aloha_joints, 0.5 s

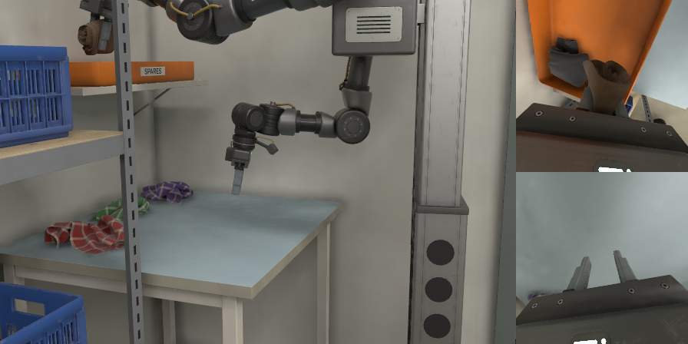R joints 2 -2 -13 100 -38 -93 41, 424 -127 881, 17 3 -98, -16 99 0, 42. L joints 69 -16 -12 56 12 -108 89, 738 52 1286, 31 -6 -95, -93 17 -32, 23. Torso joints 945. Base. Camera 17 1490 1236, 20 -96 -18, -98 -21 -1
[1.208, -0.271, -0.215, 0.970, 0.202, -1.877, 1.554, 0.21, 0.032, -0.028, -0.219, 1.750, -0.666, -1.622, 0.722, 0.39, 0.945, 0.000, 0.000, 0.000]

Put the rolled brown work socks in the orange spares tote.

[1.318, -0.298, -0.122, 0.528, 0.175, -1.737, 1.543, 0.19, 0.032, -0.027, -0.221, 1.751, -0.665, -1.623, 0.724, 0.39, 0.945, 0.000, 0.000, 0.000]
